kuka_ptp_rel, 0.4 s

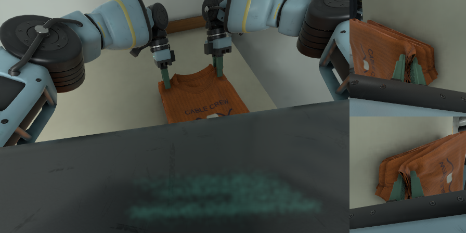R joints 112 21 -115 56 -60 104 -66, 503 -236 902, -61 -9 -79, -78 -10 62, 13. L joints 109 -8 -117 39 139 -96 139, 477 -28 902, -61 -9 -79, 78 10 -62, 13. Torso joints 445. Base. Head -9 66. Camera 150 -9 1335, 40 -6 -91, -15 -99 0

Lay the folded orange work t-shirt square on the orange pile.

R: PTP_REL {A1 0.37, A2 0.65, A3 0.07, A4 1.19, A5 0.14, A6 0.00, A7 0.62}
R: GRIP(25.5)
L: PTP_REL {A1 0.43, A2 0.52, A3 0.20, A4 1.55, A5 0.11, A6 0.48, A7 0.75}
L: GRIP(24.6)
